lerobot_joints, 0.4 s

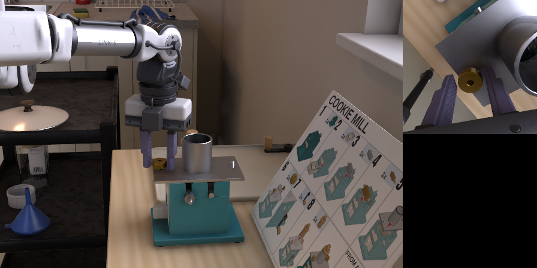R joints 115 108 -83 140 107 -80 156, 467 -208 146, 1 1 -100, 74 -67 0, 34. Torso joints 580. Base. Camera 87 -1064 554, 45 82 -35, 88 -47 2
{"j1.pos": 115.4, "j2.pos": 108.3, "j3.pos": -82.9, "j4.pos": 139.5, "j5.pos": 107.4, "j6.pos": -80.2, "j7.pos": 155.8, "grip.pos": 31, "t1.pos": 580.3, "forward.pos": 0.0, "left.pos": 0.0, "turn_left.pos": 0.0}

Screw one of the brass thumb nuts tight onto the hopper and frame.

{"j1.pos": 114.3, "j2.pos": 102.9, "j3.pos": -81.1, "j4.pos": 139.3, "j5.pos": 105.4, "j6.pos": -85.6, "j7.pos": 122.4, "grip.pos": 31, "t1.pos": 580.3, "forward.pos": 0.0, "left.pos": 0.0, "turn_left.pos": 0.0}
